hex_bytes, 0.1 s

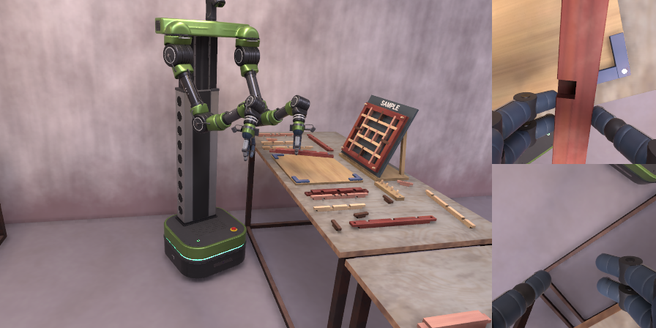R 35 526 1545, 0 100 0, 30 0 95, 39, tips 0 -29 145, 12 27 147, -12 27 147. L 284 538 1697, 3 100 2, -15 2 -99, 24, tips 0 20 145, 12 -21 146, -12 -21 146. Base. Camera 677, 2 34 94, 100 -5 0

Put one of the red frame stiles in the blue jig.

7FE7F6806800800800B0D80080080080080080080080080080180B804800800800ED88008008008008008008008008008A777585C
